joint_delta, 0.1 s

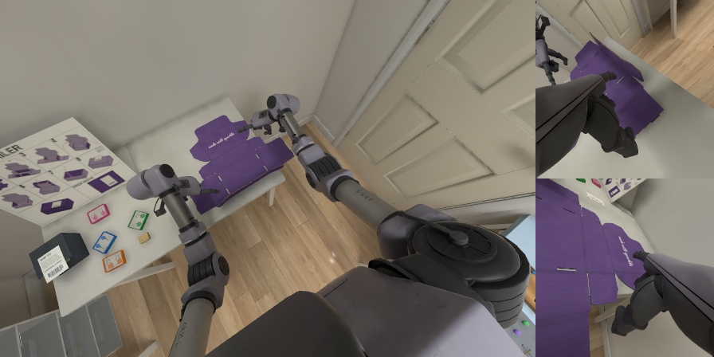R joints 38 8 54 43 -72 -65, 637 -237 829, 5 7 -100, 57 82 8, 60, tips 16 17 109, 30 143 97, 5 40 64, -11 38 59, -27 36 54. L joints 24 -10 85 16 -111 -88, 495 154 861, 3 22 -97, 13 97 22, 59, tips 16 -17 108, 30 -143 97, 5 -40 64, -11 -37 58, -27 -36 54. Torso joints 578. Base. Camera 204 -26 1583, 27 -16 -95, -52 -86 0

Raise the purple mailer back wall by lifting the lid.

R499499502500501501499t499501500i500500500m500500500r500501501l500500500 L501501499499499500499t500500500i500501501m500500500r500499501l500500500 B504439554
